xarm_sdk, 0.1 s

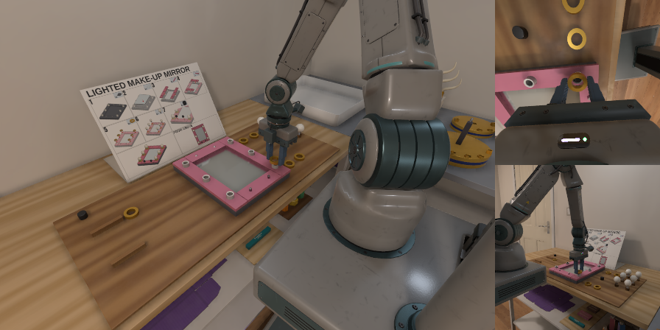R 380 -161 70, 0 0 -100, -100 8 0, 37. Base. Camera 19 410 534, 52 -62 -59, -77 -64 0
arm.set_servo_cartesian([380.4, -161.4, 70.5, -179.8, 0.0, -94.8])
arm.set_gripper_position(284)
base.move(0.0, 0.0, 0.0)

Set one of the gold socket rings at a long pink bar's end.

arm.set_servo_cartesian([380.0, -161.3, 68.2, -179.8, 0.0, -94.8])
arm.set_gripper_position(207)
